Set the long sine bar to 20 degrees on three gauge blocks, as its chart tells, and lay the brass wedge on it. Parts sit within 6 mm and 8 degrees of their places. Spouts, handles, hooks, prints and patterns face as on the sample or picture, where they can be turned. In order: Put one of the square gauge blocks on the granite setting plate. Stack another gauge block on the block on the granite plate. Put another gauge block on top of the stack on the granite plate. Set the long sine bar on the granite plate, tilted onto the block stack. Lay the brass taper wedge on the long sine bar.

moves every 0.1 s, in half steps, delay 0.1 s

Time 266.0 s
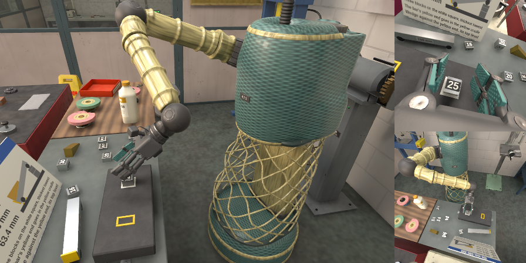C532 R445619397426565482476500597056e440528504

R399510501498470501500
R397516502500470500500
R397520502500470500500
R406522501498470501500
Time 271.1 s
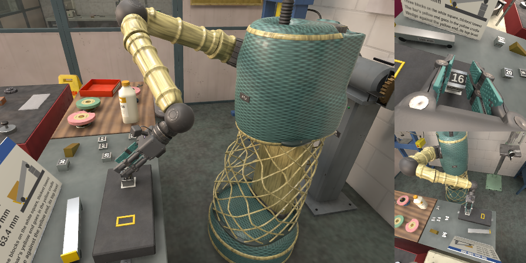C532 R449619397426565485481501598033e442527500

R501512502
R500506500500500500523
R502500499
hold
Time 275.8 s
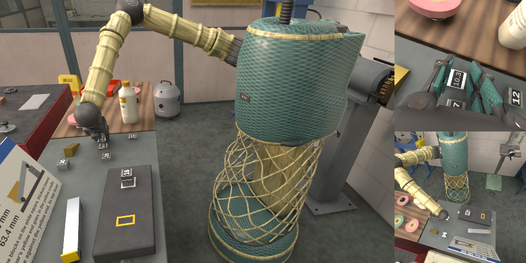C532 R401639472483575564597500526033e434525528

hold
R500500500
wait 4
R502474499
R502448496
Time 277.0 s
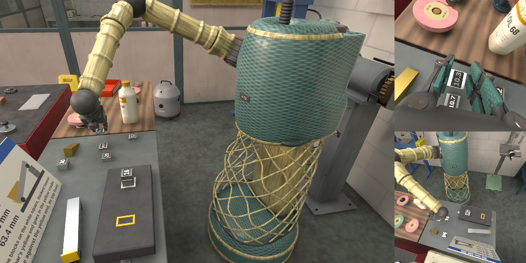C532 R402624470483575564597501526033e438516531

R540434433e540446438
R549448421500502500500e553440412
R554466413501504502500e554452402
R554478413e545474409
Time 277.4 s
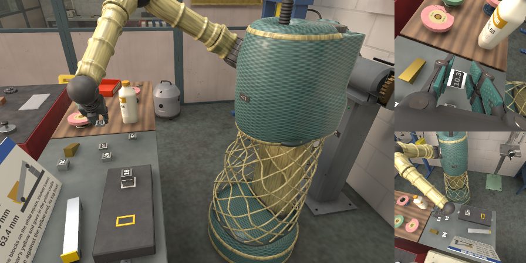C532 R411610457483575564597500525033e446505519

R554490413500502500500e550480406
R553494412499502498500e550484406
R556494410500502500500e559486401
R556494410500502500500e555496411
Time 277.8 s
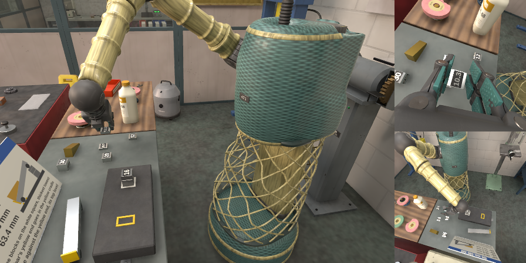C532 R423607438485574565597501522033e457500499

R556496412500504500500
R554496413
R555500411498502501500
R556502410498502501500
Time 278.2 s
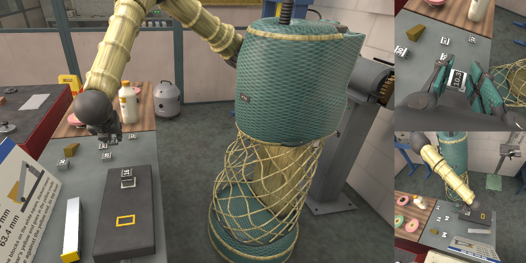C532 R434606421486574566598501520033e467502481

R552508419500502500500
R543516431
R529526453
R516530475
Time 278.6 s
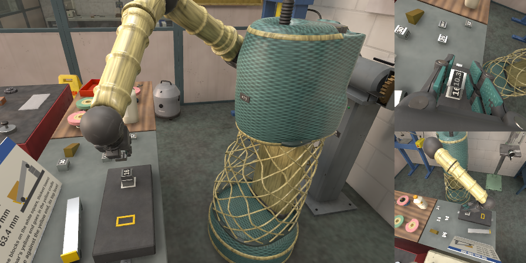C532 R446607403487574566598501519033e474509467

R507520492
R502506499
hold
hold
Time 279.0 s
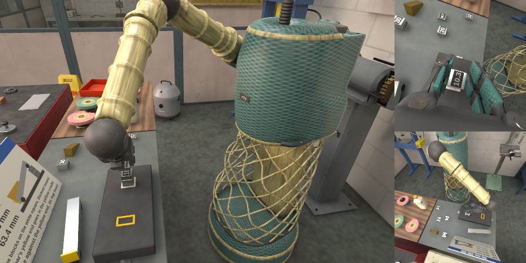C532 R449612398487574566598501519033e475512464

R501512502499502498500
R502524503
R502528503499500498500
R503522501
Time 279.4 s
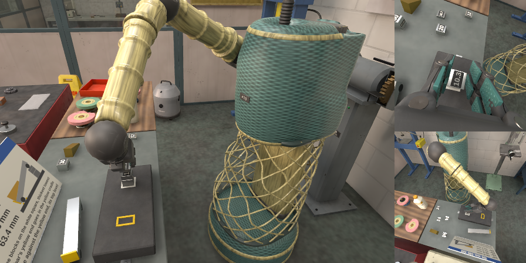C532 R449615398488575565598500518033e474514464

R501512502498500501500
R500504500498500501523
R500502500
hold
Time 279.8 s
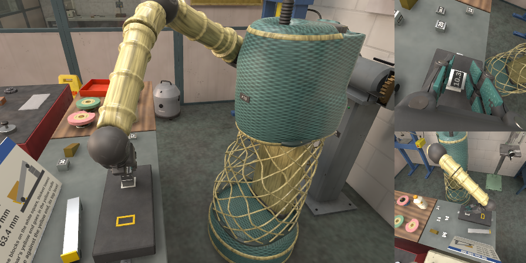C532 R450618398488575565598500518037e474515463

hold
hold
hold
R499476498500496500500
R495456496500490500500
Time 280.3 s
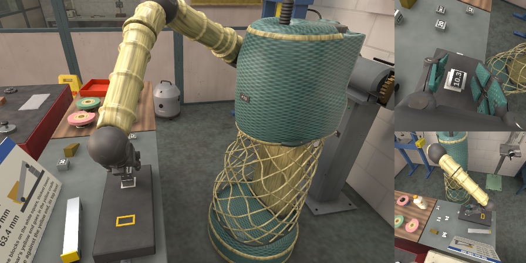C532 R449618398488575565598500518056e474515463

R491454492501476502500
R486470487503460501500
R482482480503450501500
R481492479504444502500
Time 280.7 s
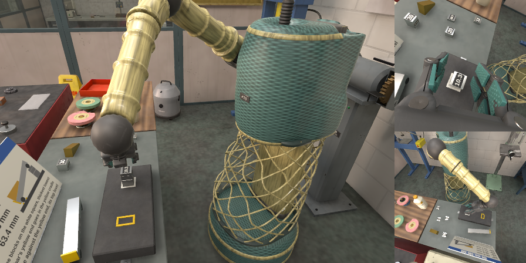C532 R447610396476575562593500536056e477509464

R479496480504442502500
R480500477501442502500
R480504477501442502500
R479504480502442503500
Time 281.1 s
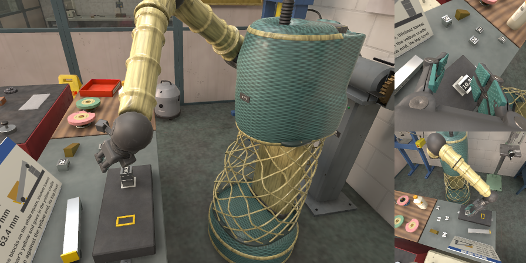C532 R443609392451573548570500571056e480504466

R481504479500442504500e492478526
R480506477499442503500e487478530
R478506478499442503500
R481506479499442503500
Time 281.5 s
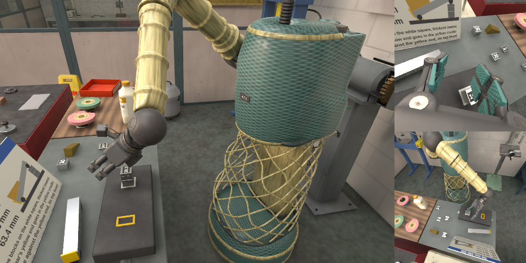C532 R439610387434571523533500594056e479499470

R481506479499444503500
R481506479499442503500
R479506480499442503500
R481506479498442504500
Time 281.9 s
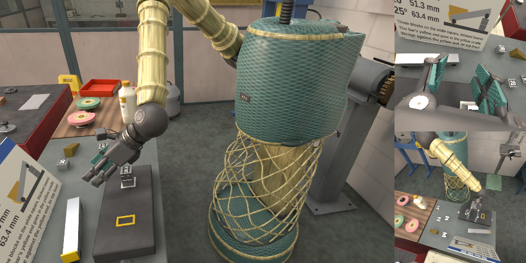C532 R434612381428569493490500600056e475495478

R483506478497442502500
R481506479498442501500
R479506480497442502500
R481506479497442502500
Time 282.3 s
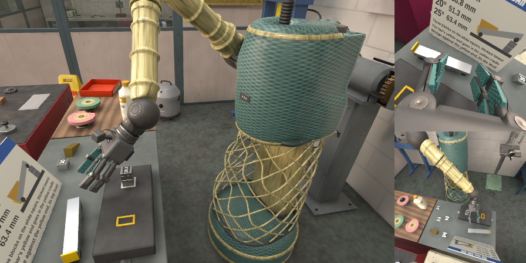C532 R431613376437568463449500586056e468495488

R484508479497444502500
R481508479496442500500
R479508480496442500500
R480508481496442500500
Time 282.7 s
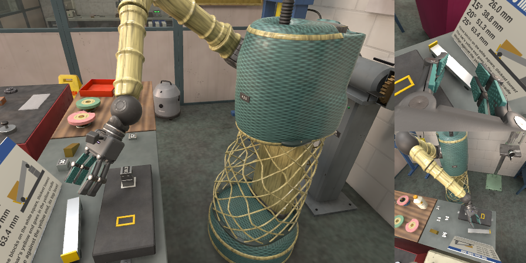C532 R427614371457566438418500557056e457500499

R482508480496442500500
R482508480496442500500
R482508480497442499500
R482512480496442498500
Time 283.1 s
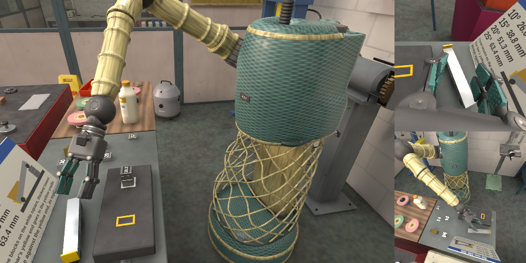C532 R424616367487564424401500516056e449508505

R484516479495444499500
R483522482497448499500e474570478
R487530489497462499500e479564480
R493534492497476499500e484554484
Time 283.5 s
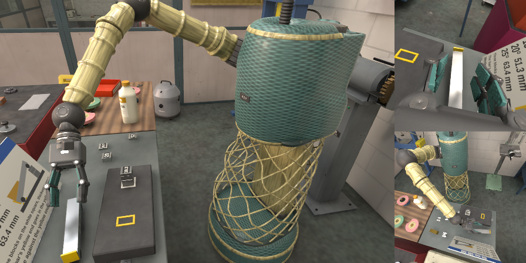C532 R420619362520562424403500474056e445519501

R498522497
hold
R500498500500500500500
hold
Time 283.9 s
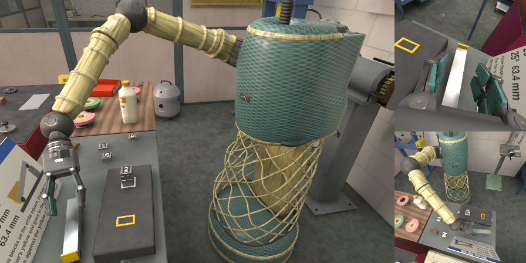C532 R419624362529561426407500464057e443526498

hold
hold
hold
R506522487
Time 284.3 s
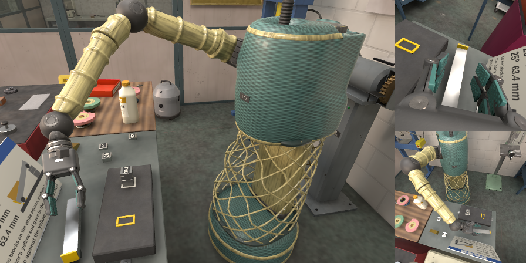C532 R419624361529561426407500464057e443526498

R511546475
R511556475
R507546484
R504532495
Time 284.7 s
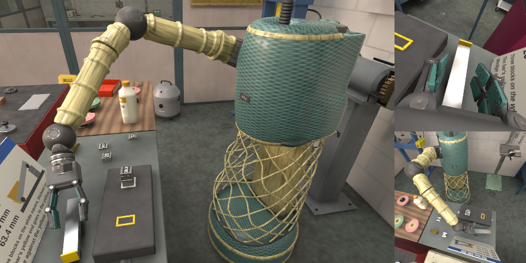C532 R421633357529561427407500464057e443532494

R502524499
R499512498
R500504500
hold
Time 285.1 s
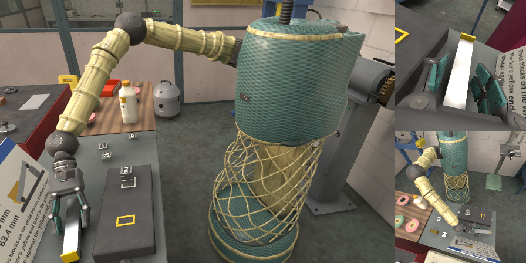C532 R421637357529561426407500464056e442537493

R500500500500498500460
R500500500500498500460
R500500500500500500460
R502498499500500500464
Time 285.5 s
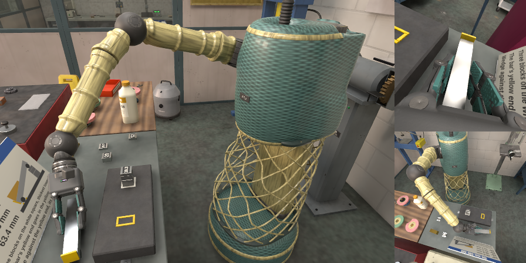C532 R421637357529561427407500463036e442537493

hold
hold
hold
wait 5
R501470502
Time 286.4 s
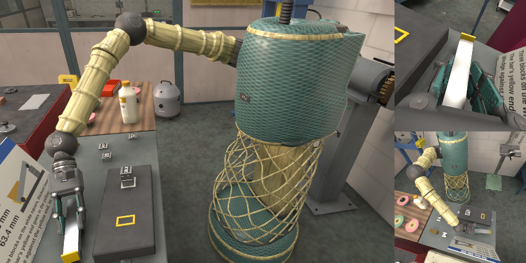C532 R422637357529561427407500463034e442537492

R504440502
R512404505503502501500
R526382517506504503500
R548390528513508506500
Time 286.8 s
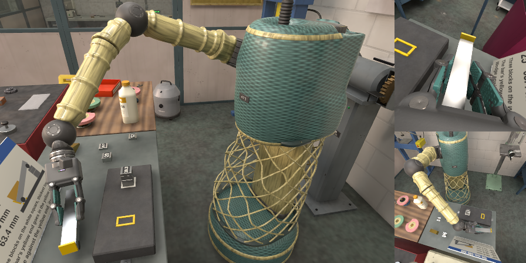C532 R422628357529562427407501464034e444529493

R568412534518510508500
R586444541523512508500
R594464547526512506500
R594482547526512506500
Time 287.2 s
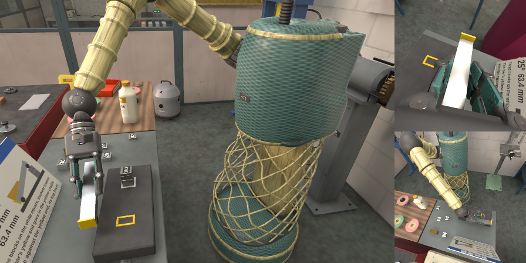C532 R436612364520573434404500471034e460500493

R582492543524512505500
R557508531518508503500
R532514519510504501500
R510510510
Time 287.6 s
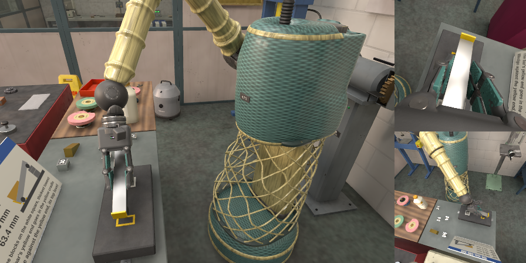C532 R454614374511584447402501480034e481484486

hold
R500488504501500502500
hold
hold
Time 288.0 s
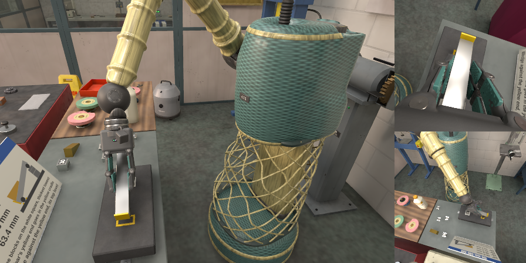C532 R454615374511584448402501480034e482484484

R502504503503500501500
R503518505
R504520502503502501500
R502514503503502501500
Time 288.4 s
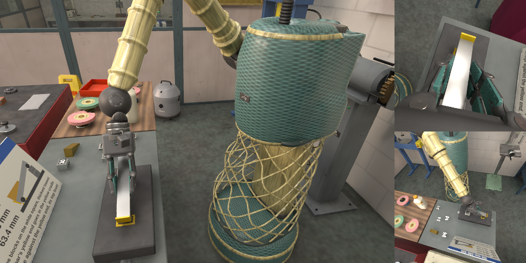C532 R455619374510585449402500481034e482485483

R502504503
R501504502500500500522
hold
hold
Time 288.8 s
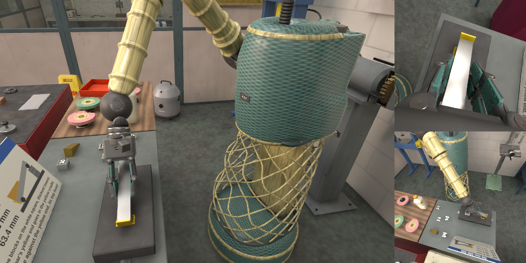C532 R455621374510585448402501481036e480487482

hold
hold
R501502502
hold
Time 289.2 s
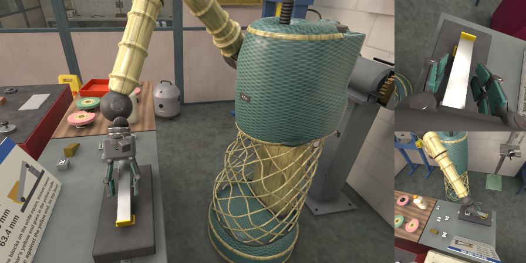C532 R455621374510585449402500481056e481487481

hold
hold
hold
R500474500e508486509
R498448501
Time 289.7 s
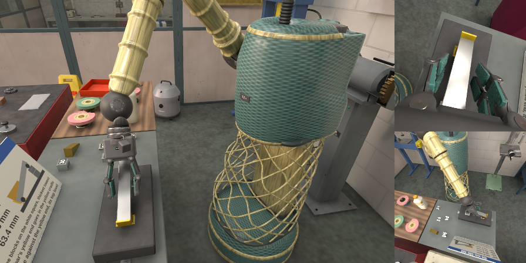C532 R455622374510586449402501481056e481487481

R493422508
R485414518498500501500
R467424535497500499500
R449444555495500499500
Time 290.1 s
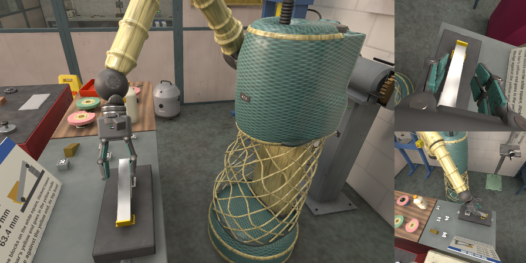C532 R452605377510585448402500481056e487479486

R435468568495502499500
R434488573494502497500
R431504572493502500500
R430516575493502500500
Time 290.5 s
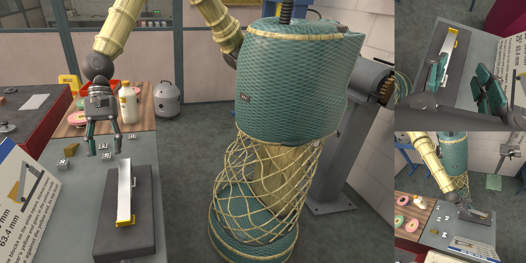C532 R440599390510583445402500482056e480475502

R432522574495502499500
R434520573495502499500e439530579
R434520573493502500500e441532582
R432522574493502500500e448534578
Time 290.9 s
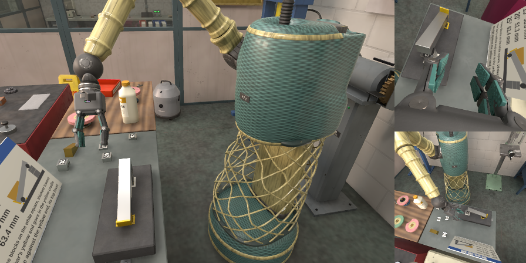C532 R423603407510579440401500484056e466480519

R432522574493502500500e453534575
R433522571493502500500
R434522573495502499500
R432522574495504499500
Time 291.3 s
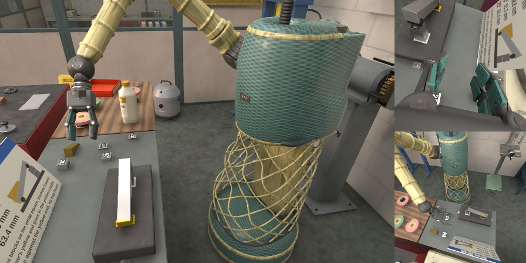C532 R410607421510576436401500485056e455488536

R434522573493502500500
R434522573493502500500
R434524573493502500500
R434528570493502500500
